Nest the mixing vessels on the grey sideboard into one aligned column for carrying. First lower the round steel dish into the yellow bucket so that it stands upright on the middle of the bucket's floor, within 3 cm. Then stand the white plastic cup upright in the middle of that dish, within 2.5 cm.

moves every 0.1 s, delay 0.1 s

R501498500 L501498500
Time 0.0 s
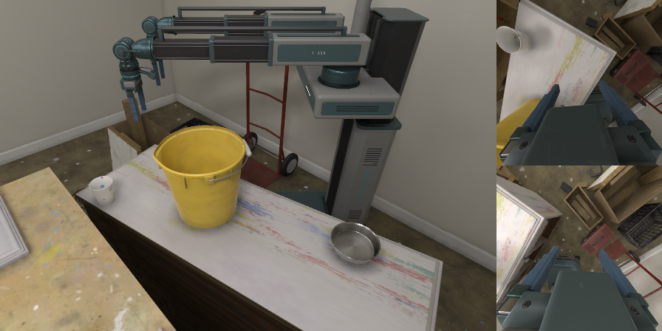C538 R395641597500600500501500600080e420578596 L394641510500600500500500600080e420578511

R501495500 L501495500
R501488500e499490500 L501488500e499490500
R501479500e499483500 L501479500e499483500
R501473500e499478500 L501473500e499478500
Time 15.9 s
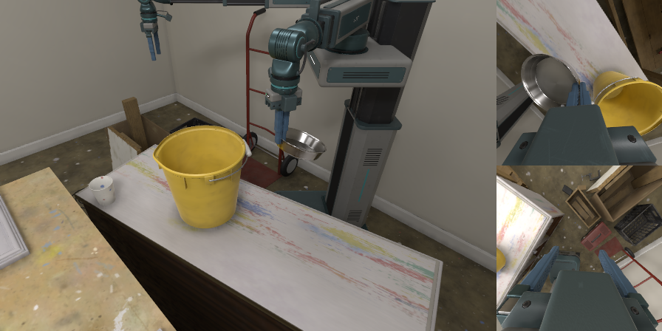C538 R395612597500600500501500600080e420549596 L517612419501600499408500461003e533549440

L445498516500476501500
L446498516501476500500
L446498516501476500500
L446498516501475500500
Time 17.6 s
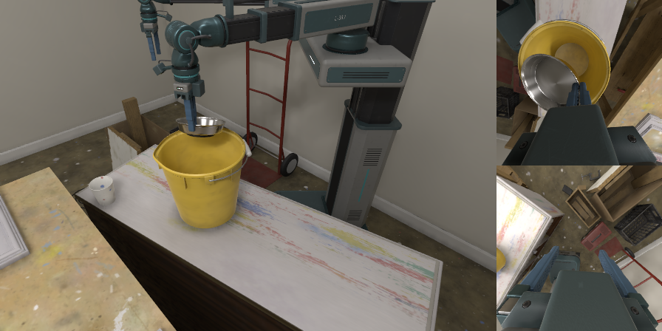C538 R395612597500600500501500600080e420549596 L459612434500600500471500404003e481549449

R501504501e500506500 L501504501e500506500
R501509501e500511500 L501508501e500511500
R501513500e500514500 L501512500e500514500
R501517500e500518500 L501516500e500518500
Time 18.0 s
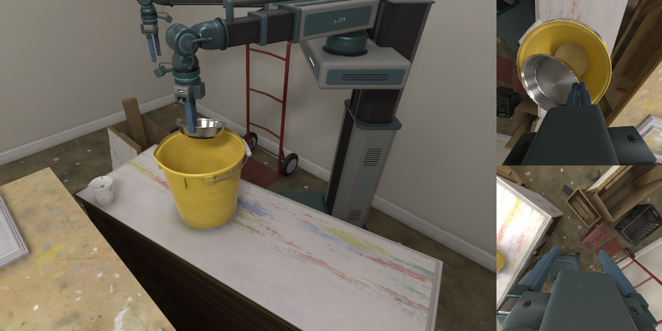C538 R395614597500600500501500600080e420552596 L459614435500600500472500404003e481552449

R501520500e500520500 L501519501e500520500
R501524501e500522500 L501523501e500522500
R501527501e500522500 L501526501e500522500
R502527501e500522500 L501526501e500522500
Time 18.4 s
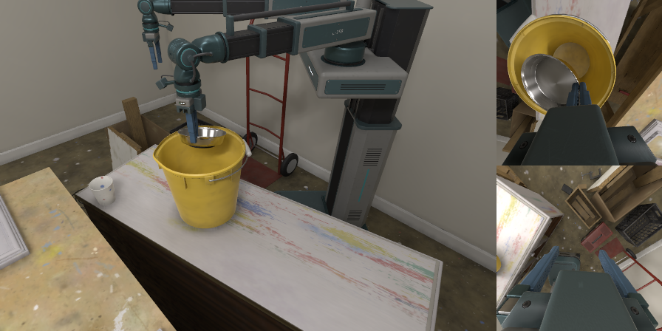C538 R395623597500600500501500600080e420560596 L459623434500600500471500404003e480560449

R502527501e500522500 L502526501e500522500
R501528501e500522500 L502527501e500522500
R501527500e499522500 L501526500e500522499
R501527500e499522500 L501526500e499522499
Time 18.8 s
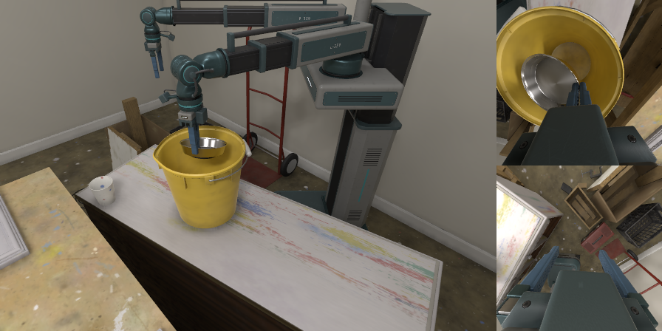C538 R395633597500600500501500600080e420570596 L459633435500600500471500404003e481570449

R501526500e500522500 L501526501e500522500
R501526501e499522500 L501525501e500522500
R501526501e500522500 L501526501e500522500
R501527501e500522500 L501526500e500522500
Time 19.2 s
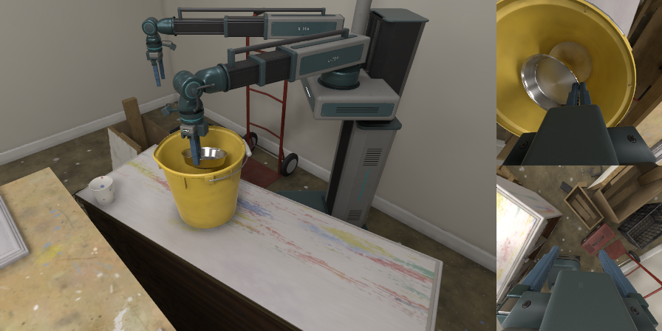C538 R395643597500600500501500600080e420580596 L459643435500600500471500404003e481580449

R501527500e500522500 L501526500e500522500
R501527500e500522500 L501526501e500522500
R501527500e500522500 L501526501e500522500
R501527501e500522500 L501526501e500522500
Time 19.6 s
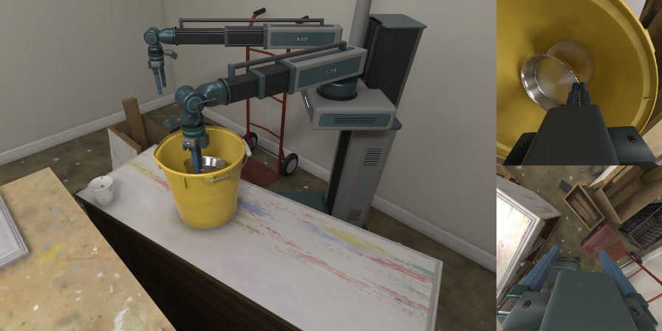C538 R395653597500600500501500600080e420590596 L459653434500600500471500404003e481590449

R501526501e500522500 L501525501e500522500
R501527501e500522500 L501526501e500522500
R501526500e500522500 L501525500e500522500
R501527500e500522500 L501526500e500522499
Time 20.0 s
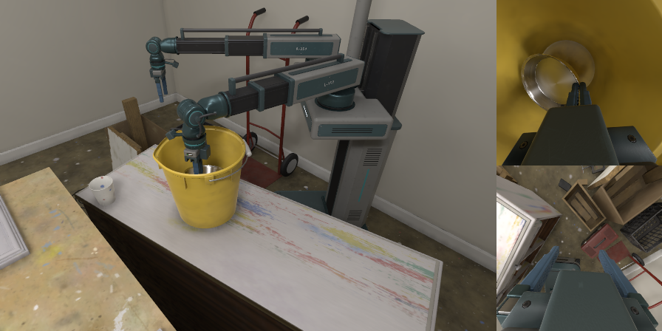C538 R395663597500600500501500600080e420600596 L459663435500600500471500404003e481600449

R501526500e500522500 L501526501e500522500
R501527501e500522500 L501526501e500522500
R501527501e500522500 L501526501e500522500
R501527501e499522500 L501526500e500522500
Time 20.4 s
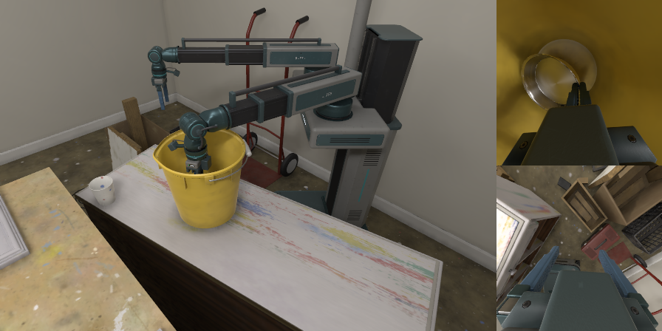C538 R395673597500600500501500600080e420610596 L459673435500600500471500404003e481610449

R501526500e499522500 L501525500e500522500
R501524500e499522500 L501523500e500522500
R501521500e499522500 L501520501e500522500
R500515501e499517500 L501514501e500517500
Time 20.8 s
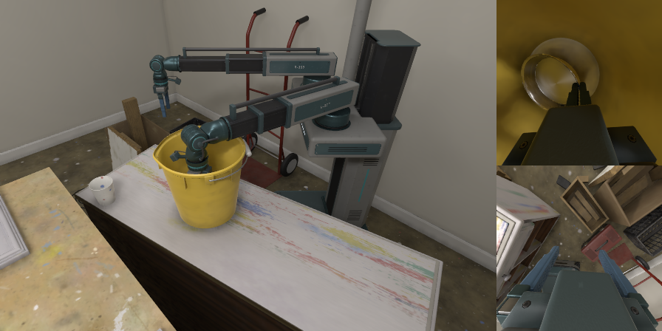C538 R395683597500600500501500600080e420620596 L459683434500600500471500404003e480620449

R500509501e499510500 L501508501e500510501
R501503500e500505500 L500502500e500505504
R501500500e500502500 Le501502505
L501498501
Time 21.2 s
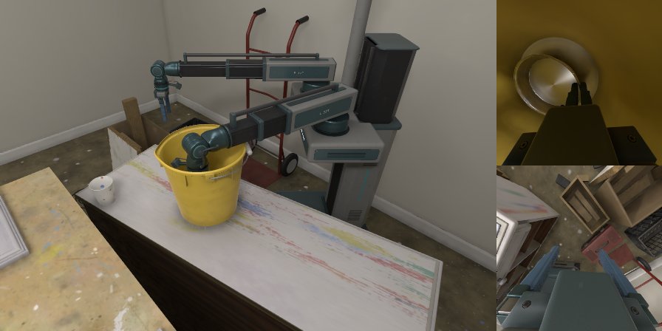C538 R395688597500600500501500600080e420625596 L459688434501600502472502404005e480625447

hold
hold
L501498500501500500500
hold
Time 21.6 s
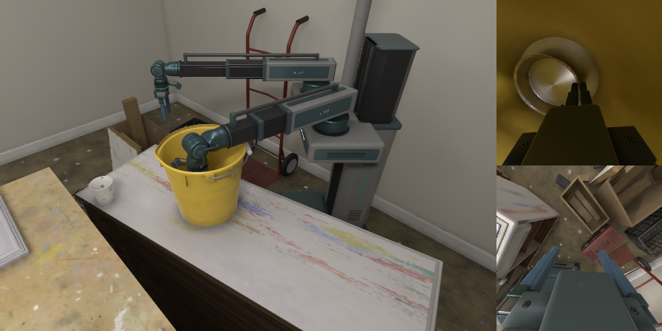C538 R395688597500600500501500600080e420625596 L459688434500600502472502404004e480625448

L500498500499500500500
hold
L500499500497500500517
hold
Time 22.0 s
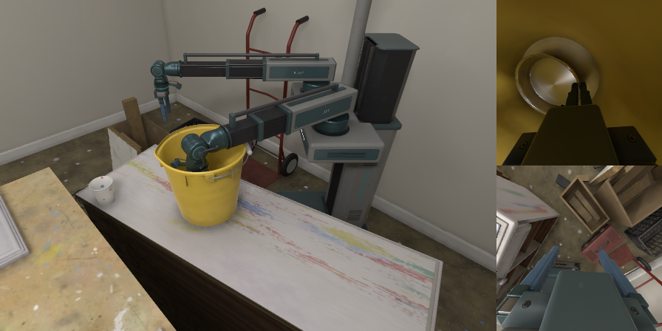C538 R395688597500600500501500600080e420625596 L459688435501600504472504404004e480625446

hold
L501499500498500501500
hold
R501498501 L501498501
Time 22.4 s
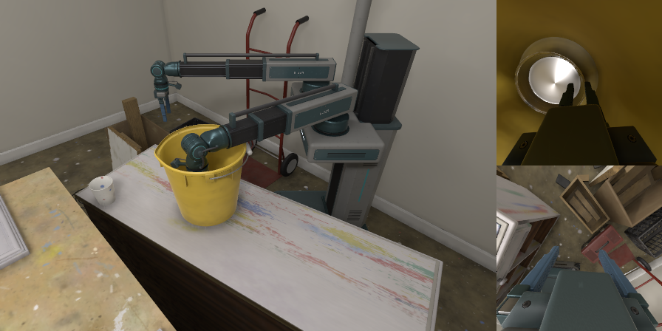C538 R395688597500600500501500600080e420625596 L459688434501600502472502404021e480625447

hold
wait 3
R501497500
R501495500e500496500 L501495500e499496500
R501490500e500491500 L501490500e499491500
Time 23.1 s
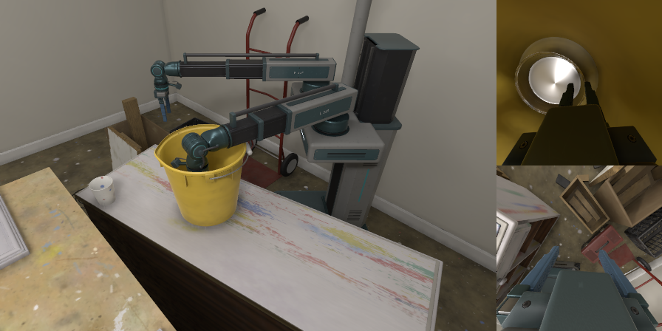C538 R395688597500600500501500600080e420625596 L459688434500600501472502404021e480625448

R501484500e500486500 L501484500e499486500
R501480500e500482500 L501480501e499482500
R501476500e500480500 L501476501e499480500
R501472501e500478500 L501472501e499478500
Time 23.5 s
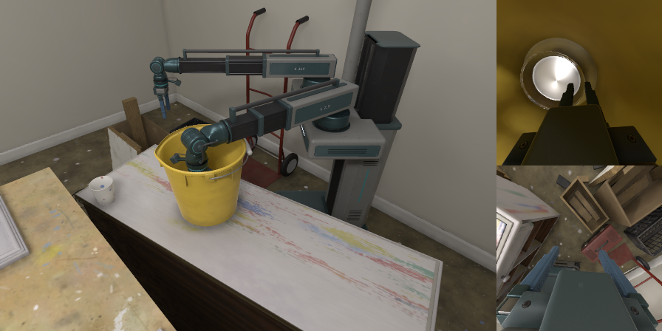C538 R395683597500600500501500600080e420620596 L459683434500600501472502404021e480620448

R501470501e500478500 L501470500e499478499
R501470501e500478500 L501470500e499478499
R500469500e499478500 L500469500e499478499
R500470500e499478500 L500470500e499478500
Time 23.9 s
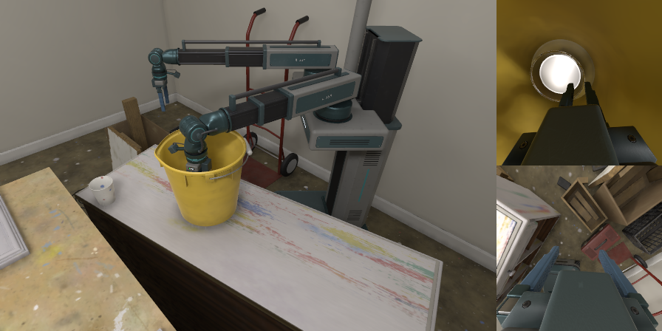C538 R395673597500600500501500600080e420610596 L459673434500600502472502404021e480610448

R501469500e500478500 L501469501e499478500
R501469500e500478500 L501469501e500478500
R501469501e500478500 L501469500e499478500
R501469501e500478500 L501469500e499478499
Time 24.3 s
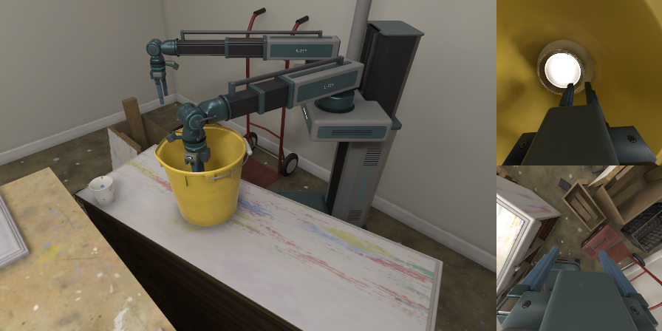C538 R395663597500600500501500600080e420600596 L459663435500600502472502404021e480600448

R501469501e500478500 L501470500e499478500
R501470500e500478500 L501470501e499478500
R501469500e500478500 L501469501e499478500
R501470500e500478500 L501470500e499478500
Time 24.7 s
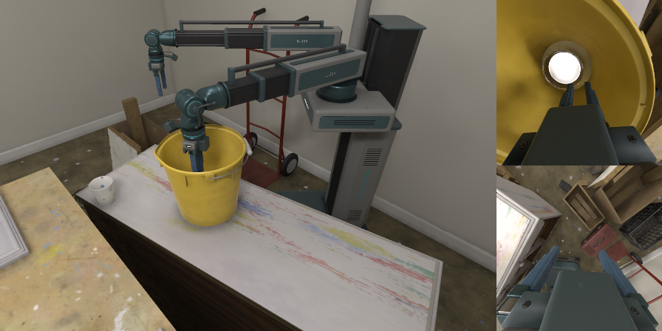C538 R395653597500600500501500600080e420590596 L459653434500600502472502404021e480590448

R501469500e500478500 L501469500e499478499
R501469500e500478500 L501470500e499478499
R501470501e500478500 L501470501e499478500
R501469501e500478500 L501469501e499478500
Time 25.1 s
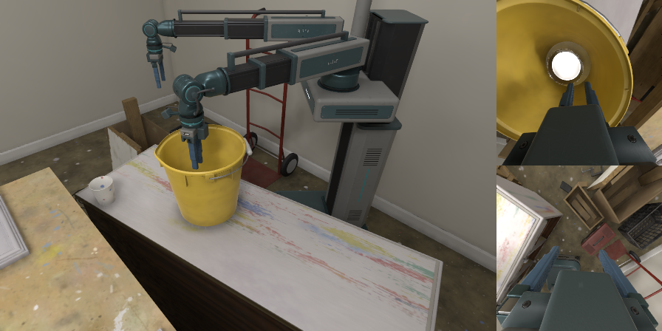C538 R395643597500600500501500600080e420580596 L459643434500600502472502404021e480580448

R501470501e500478500 L501470501e499478500
R501471500e500478500 L501471500e499478499
R501474500e500478500 L501474500e499478499
R501479500e500480500 L501479500e499480500
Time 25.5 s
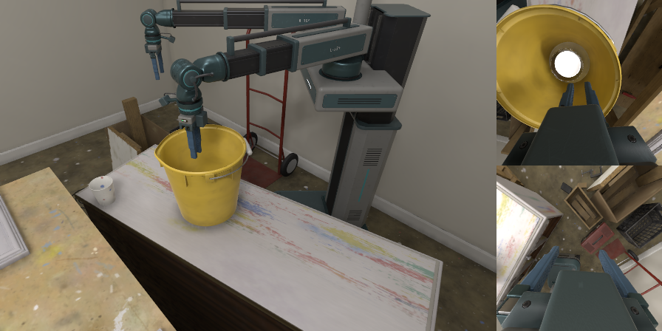C538 R395633597500600500501500600080e420570596 L459633434500600502472502404021e480570448

R501486501e500488500 L501486501e499488500
R501493501e500495500 L501493501e499495500
hold
R501499500 L501499500
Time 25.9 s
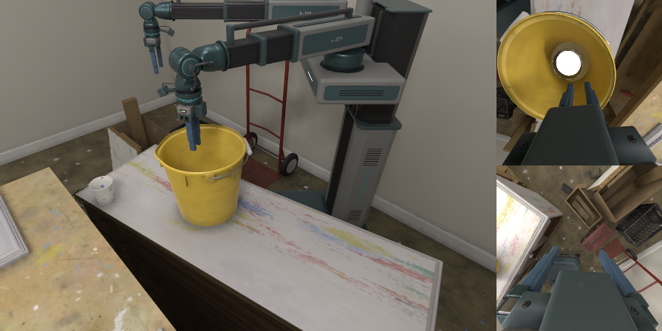C538 R395627597500600500501500600080e420564596 L459627435500600501472502404021e480564448

hold
hold
L491498503500506500519
L478498505499513500500
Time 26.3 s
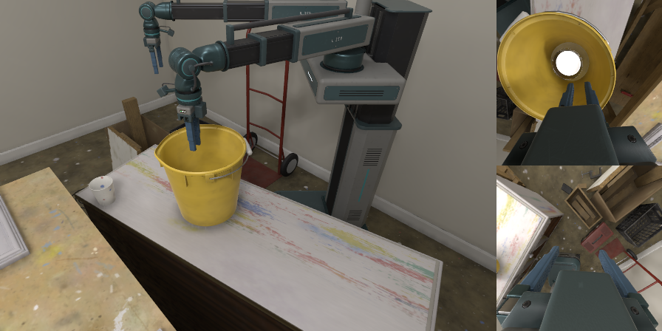C538 R395627597500600500501500600080e420564596 L459627434500600502472502404021e480564448

L465498507498521501500
L456498509498527501500
L452498510498529502500
L451498511498530502500
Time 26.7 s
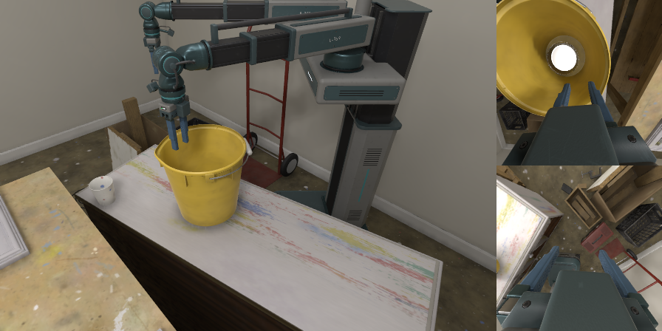C538 R395627597500600500501500600080e420564596 L445627437500600499445499416040e468564450

L452498511499530502500
L451498510499529502500
L451498510499529503500
L451498511499529503500
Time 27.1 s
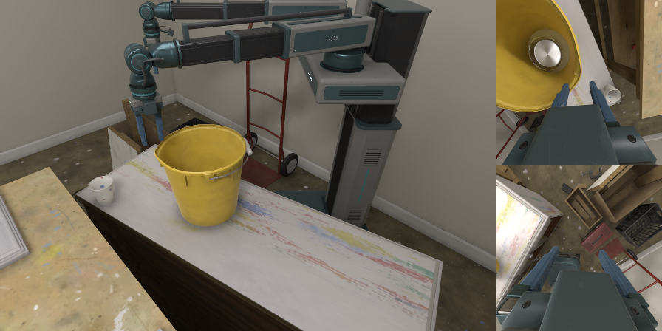C538 R395627597500600500501500600080e420564596 L423627441497600498415496448040e449564453

L452497511499529503500
L451497512499530503500
L451497511500530503500
L452497511500529502500
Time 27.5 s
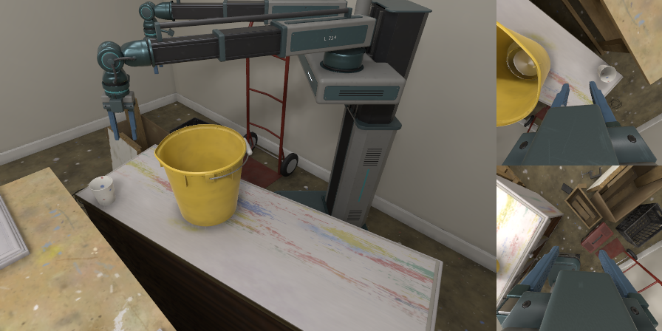C538 R395627597500600500501500600080e420564596 L402627446492600499401492490040e430564456

L454497510500527502500
L459497510501525503500
L468497508501520502500
L478497506500514502500
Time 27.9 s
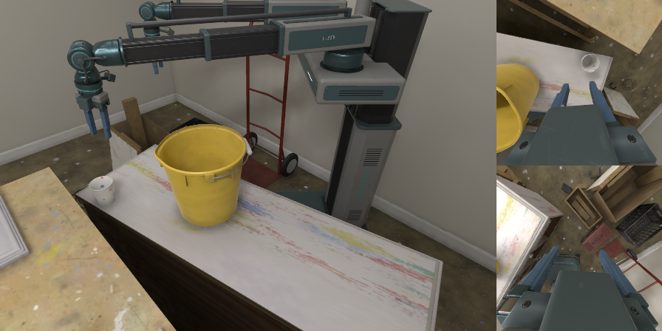C538 R395627597500600500501500600080e420564596 L381627450490599503405489531040e412564457

L487497504500508501500
L495497502500504501500
L499497500
hold
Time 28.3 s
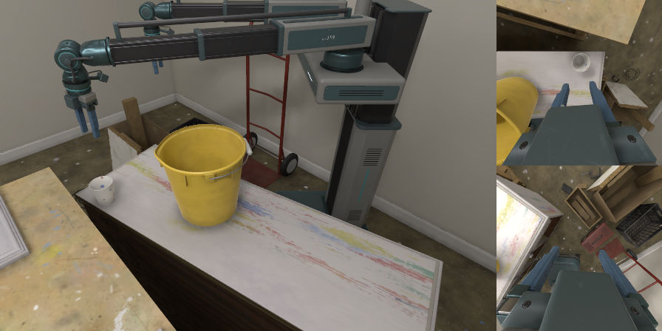C538 R395627597500600500501500600080e420564596 L374627452489599505411488544040e406564457

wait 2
L501498501
R501501501 L501500501
R501506501e499508500 L501506500e498508499
R501512500e499514500 L501512500e498514499
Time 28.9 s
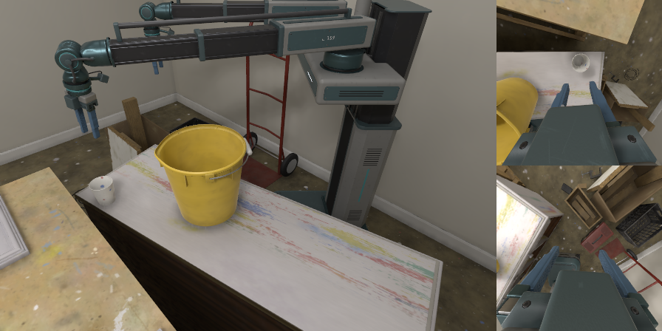C538 R395628597500600500501500600080e420565596 L374628452489599505411488544040e406565457

R501517500e499519500 L501517500e498519499
R501522500e499521500 L501522501e497521500
R501526500e499522500 L501526501e496522500
R501527500e499522500 L501527500e496522500
